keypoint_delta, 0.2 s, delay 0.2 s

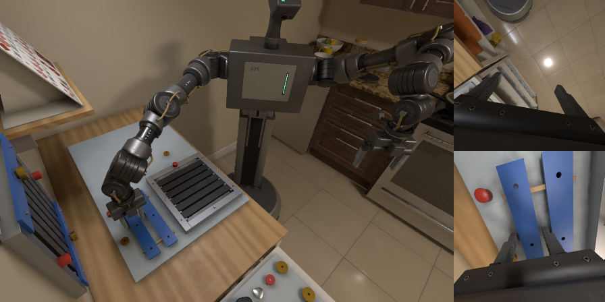R -306 738 443, 0 100 0, 76 0 65, 52. L 510 502 523, 0 100 0, 100 0 -8, 110. Base. Camera 1621, 3 66 75, 100 -4 0

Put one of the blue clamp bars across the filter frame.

R500500500516500514483501486 L500500500 B500500500
